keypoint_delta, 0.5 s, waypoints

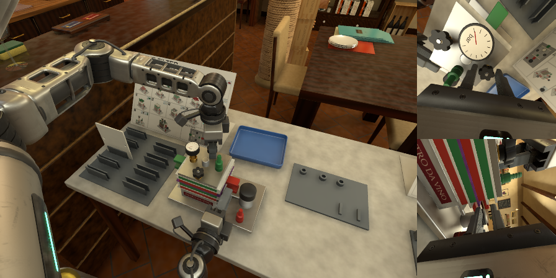R 46 564 357, 42 0 91, 0 -100 0, 21. L 5 510 484, 0 100 0, -4 0 100, 40. Base. Camera 662, -1 70 72, 100 1 0

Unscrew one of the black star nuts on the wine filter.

R500500500 L500500500502500460498500540 B500500500
